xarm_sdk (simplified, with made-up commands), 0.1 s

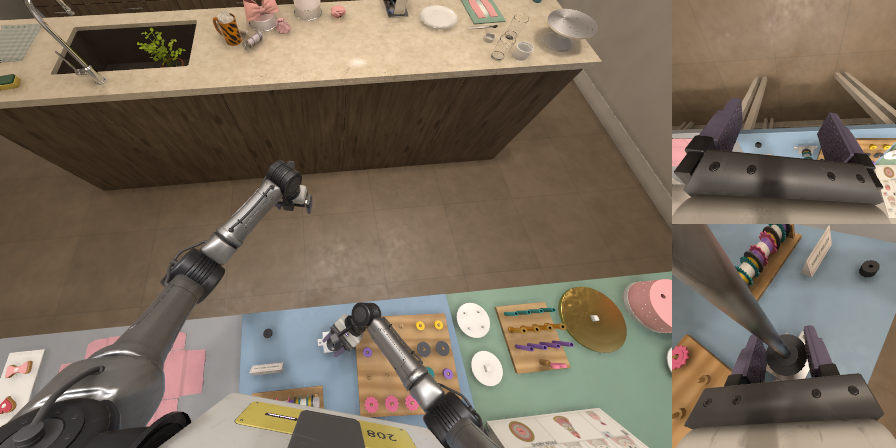R 121 4 103, -64 53 -55, 64 77 0, 47. L 543 202 273, 0 0 -100, 0 -100 0, 94. Base. Camera 215 8 1002, 36 5 -93, 15 -99 0
right.set_servo_cartesian([121.3, 4.3, 103.4, -179.8, -56.5, 140.2])
right.set_gripper_position(429)
left.set_servo_cartesian([542.7, 202.0, 272.7, -180.0, 0.0, 0.0])
left.set_gripper_position(850)
base.move(0.0, 0.0, 0.0)

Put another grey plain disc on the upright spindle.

right.set_servo_cartesian([121.1, 4.3, 103.7, -179.6, -56.4, 140.1])
right.set_gripper_position(565)
left.set_servo_cartesian([542.5, 201.9, 272.6, -180.0, 0.0, 0.0])
base.move(0.0, 0.3, 0.0)
